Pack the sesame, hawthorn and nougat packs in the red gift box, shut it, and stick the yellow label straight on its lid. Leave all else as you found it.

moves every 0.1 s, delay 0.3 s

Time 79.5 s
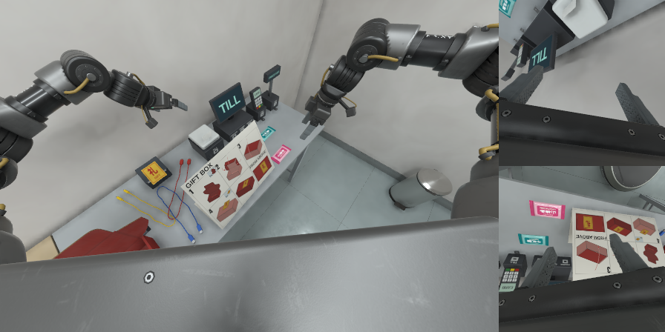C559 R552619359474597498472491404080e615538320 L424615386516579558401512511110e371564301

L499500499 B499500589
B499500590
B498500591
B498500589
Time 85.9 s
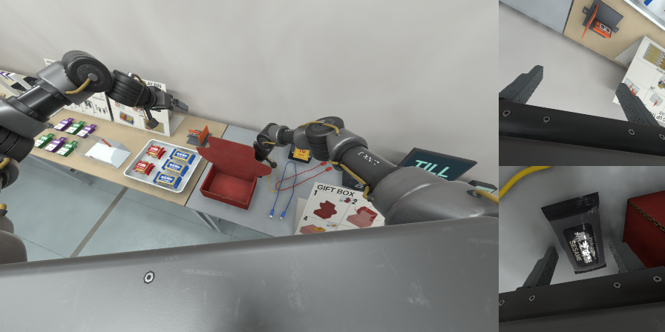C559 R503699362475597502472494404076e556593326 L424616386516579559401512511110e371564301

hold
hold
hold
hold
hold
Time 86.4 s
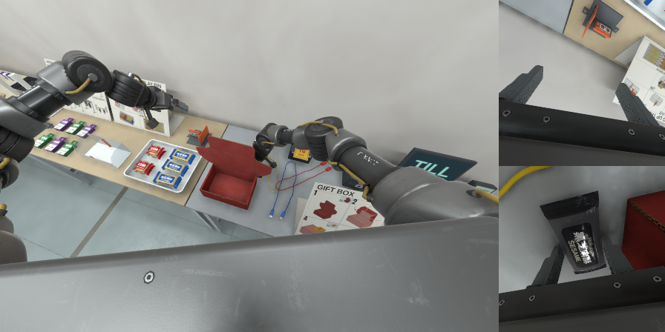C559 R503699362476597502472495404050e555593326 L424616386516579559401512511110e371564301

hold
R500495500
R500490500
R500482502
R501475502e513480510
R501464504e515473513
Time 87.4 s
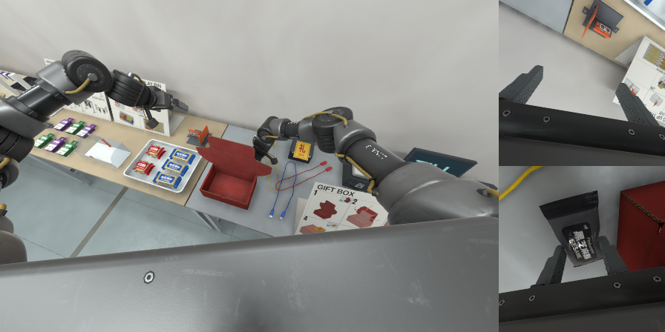C559 R503687363476597502472495404050e561583331 L424615386516579558401512511110e371564301

R499438507e511458509
R500439507
R499438507500500500500
R498439505
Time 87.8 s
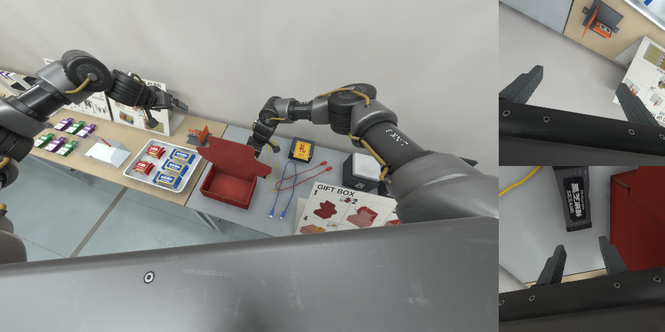C559 R503666365476597503471496404050e567568335 L424615386516579559401512511110e371564301

R495439502501500500500
R492441498501500499500
R490443493502501499500e496460499
R485450486502501499500e494466499
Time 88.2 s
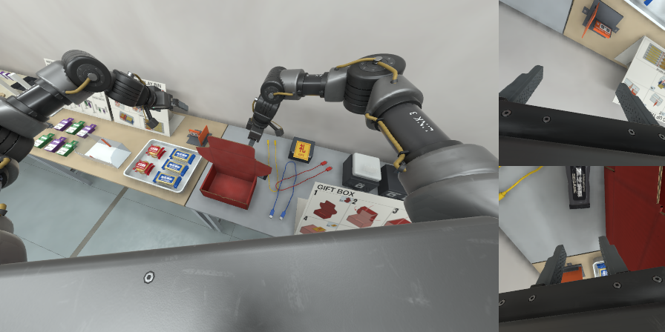C559 R503642368476597504471497404050e570553336 L424615386516579559401512511110e371564301

R481456478503501499500e492471498
R476465470503500499500e487477498
R475476464503500499500
R471486460503500499500e476482497
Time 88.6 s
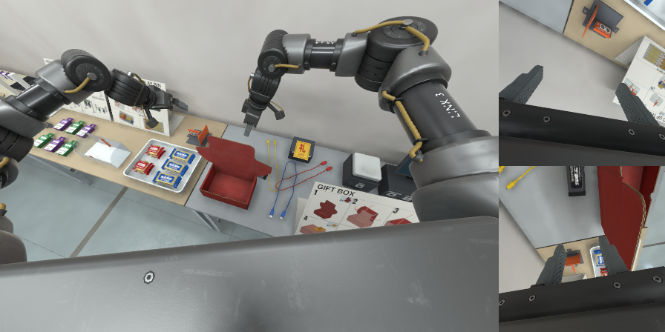C559 R498622364477597507470500405050e569540336 L424615386516579558401512511110e371563301

R470497457503501499500e469483496
R471510458503501498500
R473521460504501498500
R477532468504500499500
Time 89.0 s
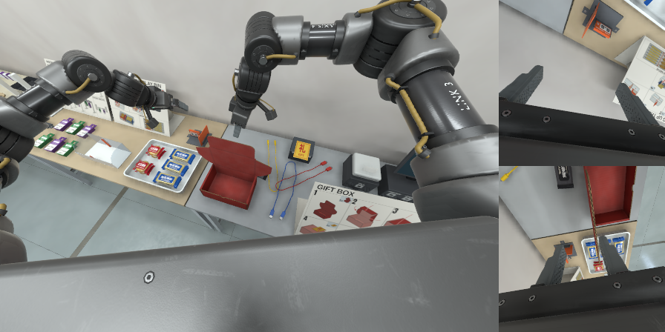C559 R489613353478597511470504405050e564535335 L424615386516579559401512511110e371564301

R481541475504500499500
R486550482
R489554487502501500500e477537498
R493558493502501500500e485542498
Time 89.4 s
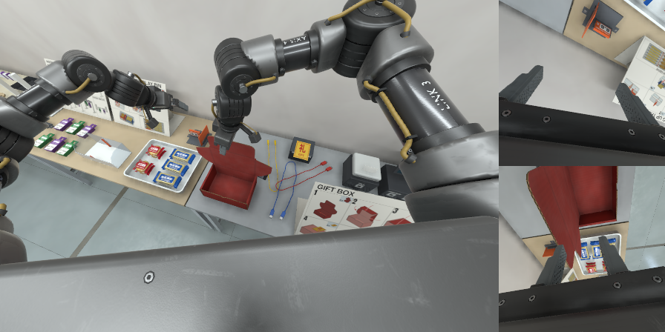C559 R479620338480597516469510405050e550536335 L425615386516579559401512511110e372564301

R496559496e491547497
R498558499501500500500e496549496
R498555500501500500500
R499547501
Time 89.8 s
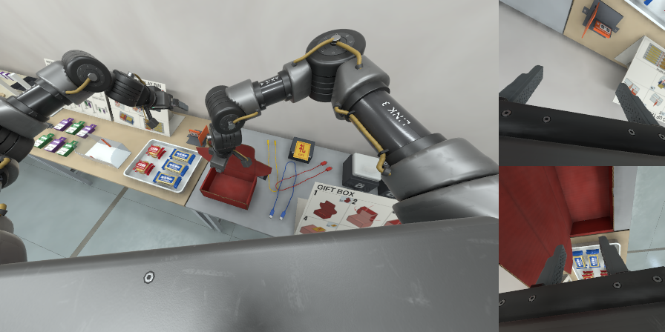C559 R474643333481596520468513406050e541555334 L424615386516579559401512511110e371564301

R499539500501500500500
R500528500
R499519500
R500509500
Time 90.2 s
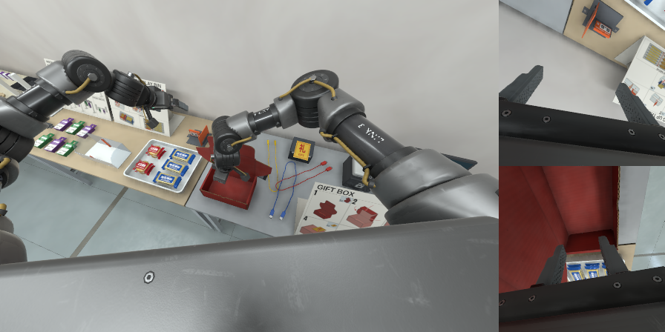C559 R473662333482596521468514406050e539569331 L424615386516579559401512511110e371564301

hold
hold
hold
R505496498500500500526
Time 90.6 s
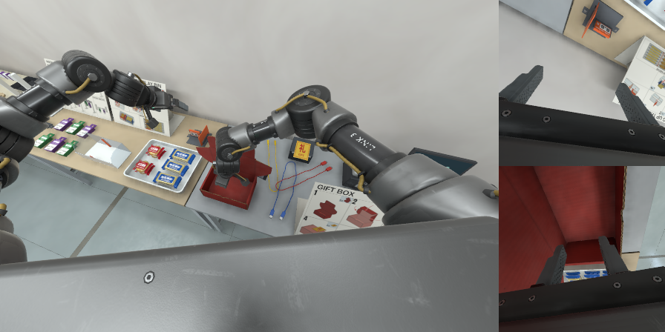C559 R473669333482596521468514406050e539573330 L424615386516579559401512511110e371564301

R510492497
R518485494
R525480491e518483508
R534473487
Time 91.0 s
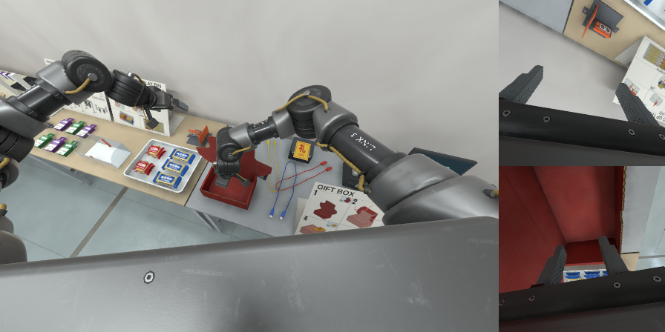C559 R475668332482596521468515406050e540573331 L425615386516579559401512511110e372564301

R541467485499501500500
R545463484
R547462485498501499500
R547463490498501499500e539467506
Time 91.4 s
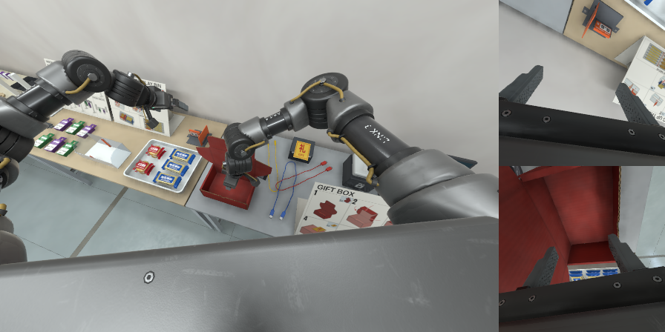C559 R486659328481596521468514406076e550565334 L424615386516579559401512511110e371564301

R547465497498502499500e542465504
R546468507497503499500
R544472517496503499500
R540478530495504499500
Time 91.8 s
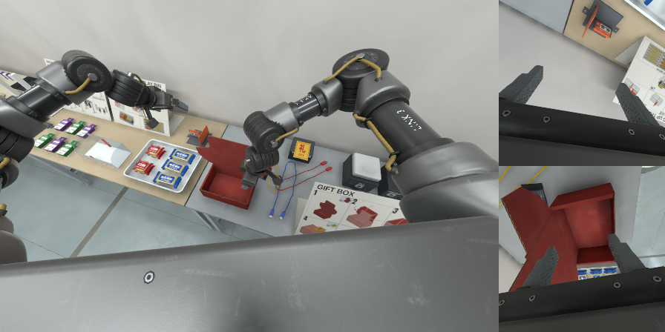C559 R503644324482596520466513407076e565553337 L424615386516579559401512511110e371564301

R536485541494504499500
R529493548494505499500
R523500552494505499500
R514511550494505499500e510505498
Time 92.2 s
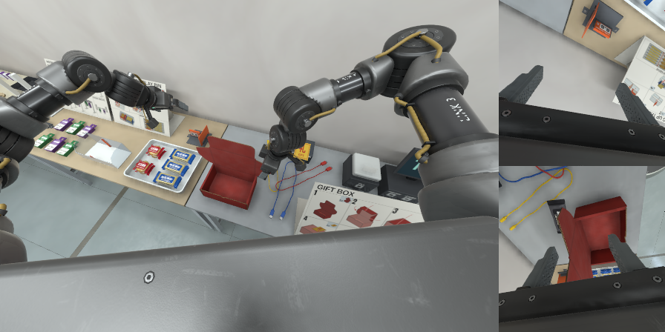C559 R519636333484598515462508408076e585546334 L424615386516579559401512511110e371564301

R506521546495504500500e496510502
R498532538496503500500e484519506
R492539532497503499500
R487549522498503499500
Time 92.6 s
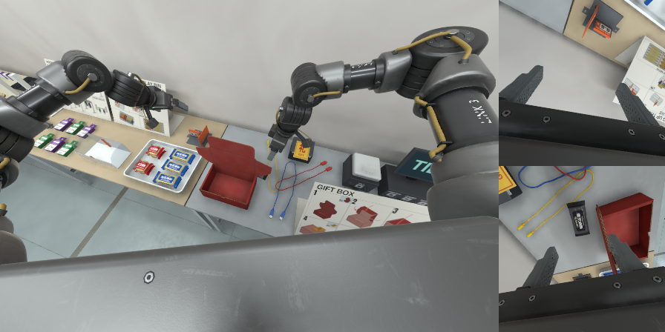C559 R526639352485599508456500410076e590547333 L424615386516579559401512511110e371564301

R483551515499502500500
R482554507499502500500
R484551502
R487543498
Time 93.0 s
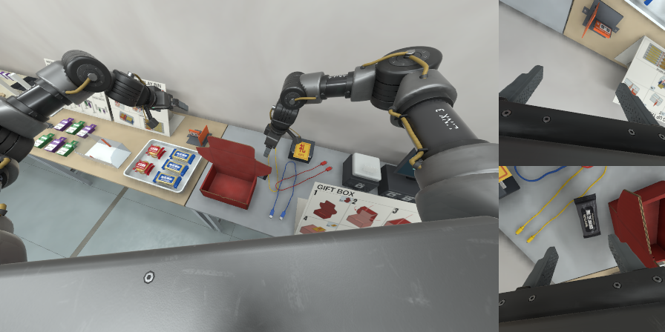C559 R522655362486599504453497412076e581559335 L424615386516579559401512511110e371564301

R490535496e481522498
R493525496e487515498
R495517497500500500500
R498509498
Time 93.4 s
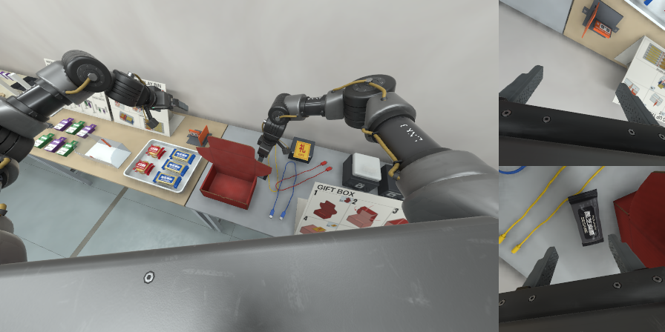C559 R517672362486599503452496412076e572571334 L424615386516579559401512511110e371564301

R499503499
hold
hold
R499506499
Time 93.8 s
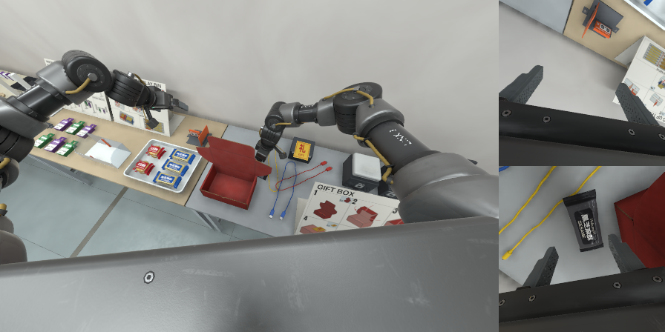C559 R516677361486599503452496412076e570574333 L424615386516579559401512511110e371564301

R497514499
R494526498500499500500
R492533498
R491538498
R492536499500499500500
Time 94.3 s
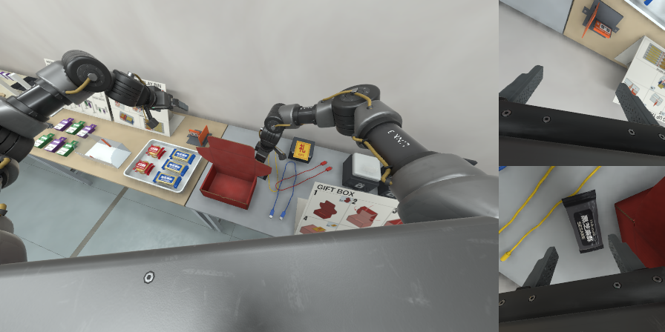C559 R515679361486599503452496412076e568575333 L424615386516579559401512511110e371564301

R493529499
R496522499
R498515500501500500500
R499510500
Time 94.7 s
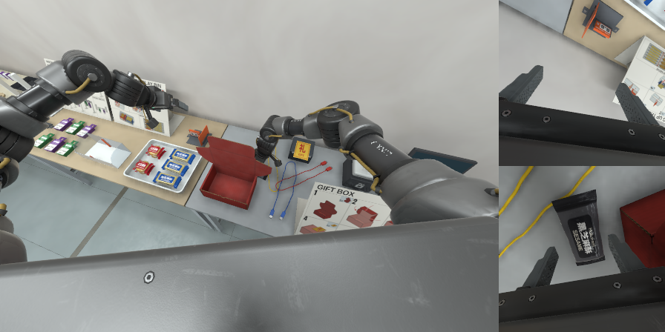C559 R512694361486599503454496411076e559587329 L424615386516579559401512511110e371564301

hold
hold
hold
R500500500500500500472
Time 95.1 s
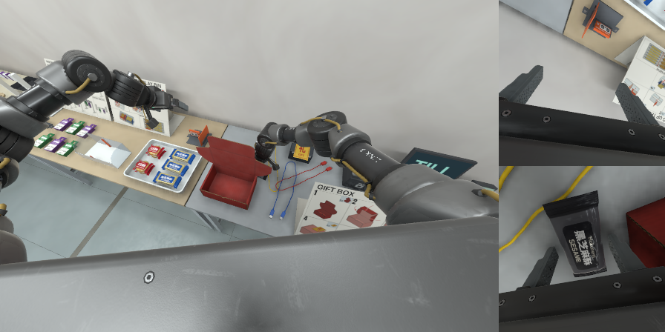C559 R511699361486599503454496411076e556591327 L424615386516579559401512511110e371564301

hold
hold
hold
hold
hold
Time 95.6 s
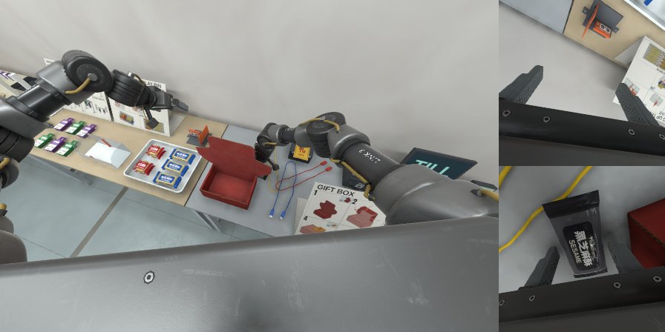C559 R511699361486599503454496411058e556591327 L424615386516579559401512511110e371564301

R500498500
R501494500
R503487501
R505479502e514482508
R508471503e518476511
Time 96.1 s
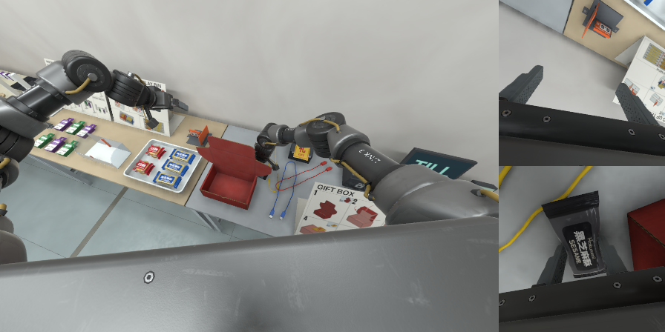C559 R511699361486599503454496411048e557590327 L424615386516579559401512511110e371564301

R511467503e521473511
R511468503
R509475502
R505484500
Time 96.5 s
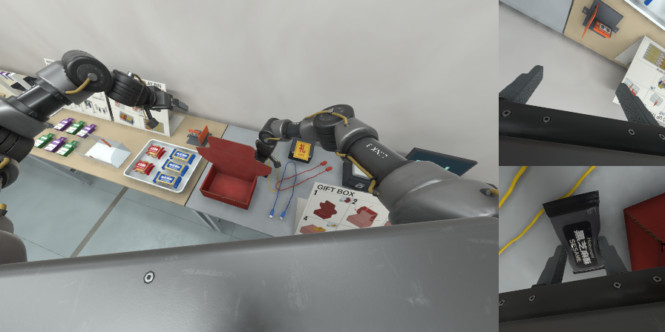C559 R513691361486599503454497411048e563582331 L424615386516579559401512511110e371564301

R503493500
hold
hold
hold
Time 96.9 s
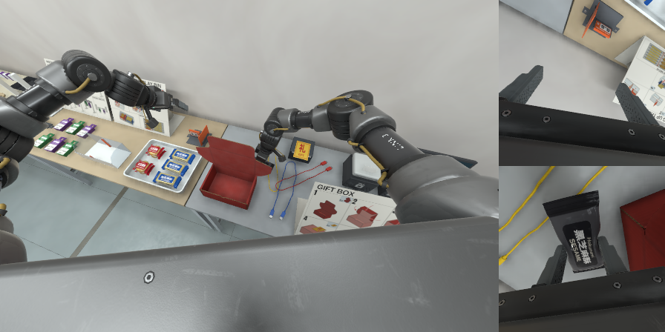C559 R516682362486599503454497411048e568577333 L424615386516579559401512511110e371564301

hold
R502495500
R504490499
R508482500
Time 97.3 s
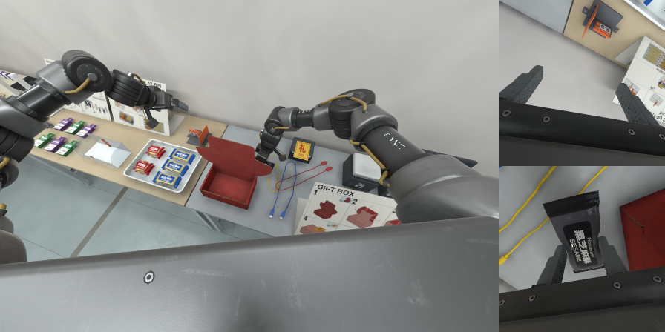C559 R516682362486599503454496411048e568577333 L424615386516579559401512511110e371564301

R511476499
R515467500
R517461498e525470503
R519453497e529464502
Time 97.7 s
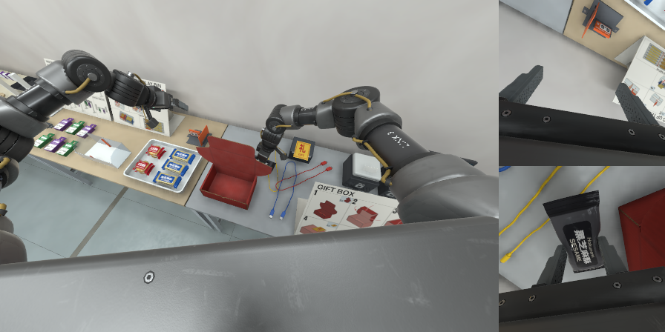C559 R518677362486599503454496411048e572573333 L424615386516579559401512511110e371564301

R521448495501499500500e530462501
R522446492501499499500e532460497
R521446489501499499500
R517450483501498499500
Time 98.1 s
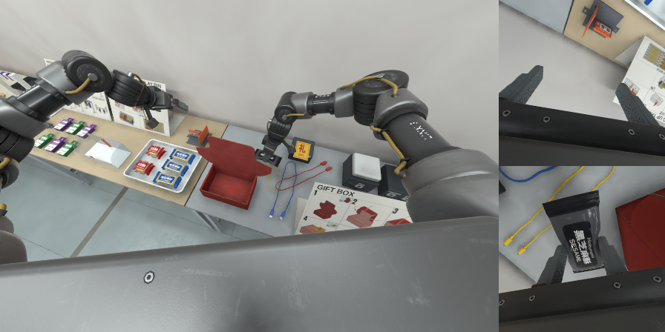C559 R524662361486599504454497411048e583561334 L424615386516579558401512511110e371564301

R512455477502498499500
R506462469502497499500
R500469462502497499500
R494477457502497498500e499481499
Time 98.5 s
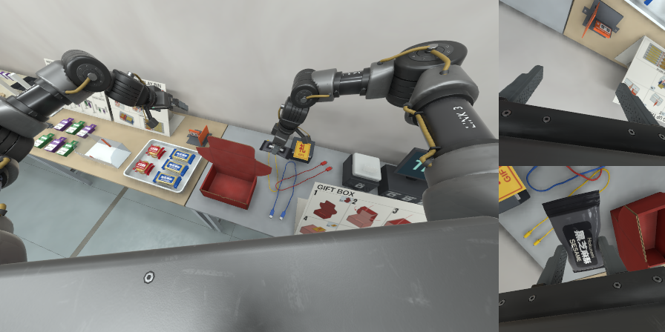C559 R531642356487599506456500410048e594547332 L424615386516579558401512511110e371564301

R488484454502497498500e488484502
R480493455503497498500e475491507
R473502457503497499500e464499510
R466509464502497499500
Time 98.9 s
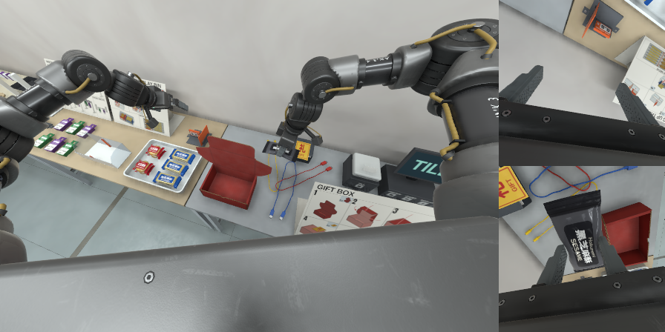C559 R531631342488599509459504409048e595540331 L424615386516579559401512511110e371564301

R462514470502497499500
R457518478502497499500
R454522485503497499500
R452526494502498499500
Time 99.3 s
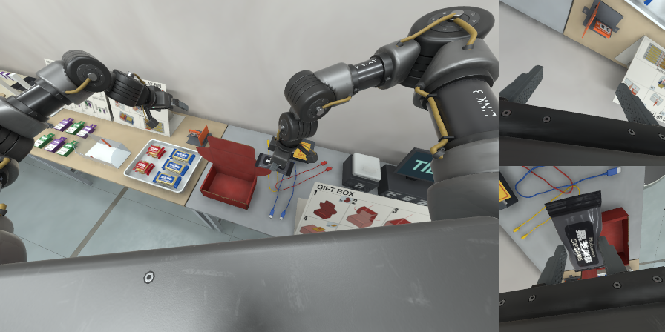C559 R521632327489599513462508408048e579541335 L424615386516579559401512511110e371564301

R450529501502498499500e445522498
R451531507502498499500
R453532510
R457533512502499500500
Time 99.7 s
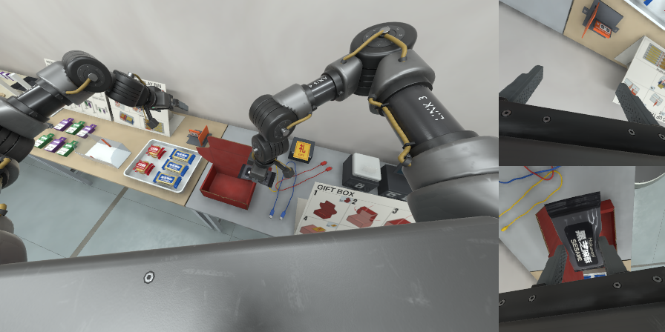C559 R503641323491598515466511407048e557550336 L424616386516579559401512511110e371564301

R462535514502499500500
R468535514
R475532513
R482528510
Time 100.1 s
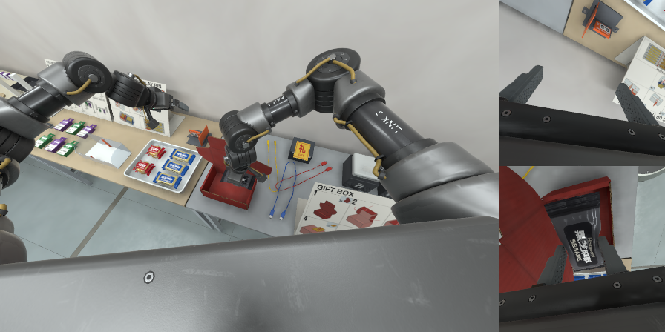C559 R486654327492598517467513406048e541560333 L424616386516579559401512511110e371564301

R487524508
R492518506
R496512504
R499506502
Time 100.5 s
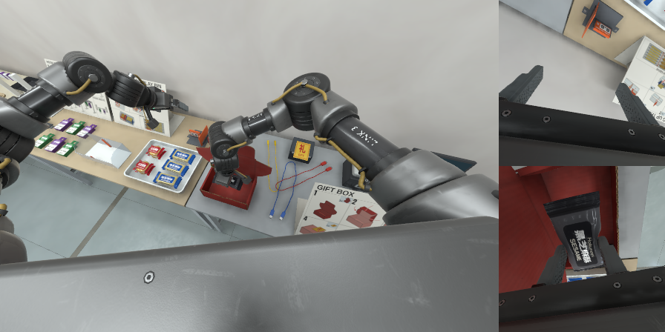C559 R476666331492598518468514406048e534569330 L424616386516579559401512511110e371564301

hold
R500500500
hold
hold
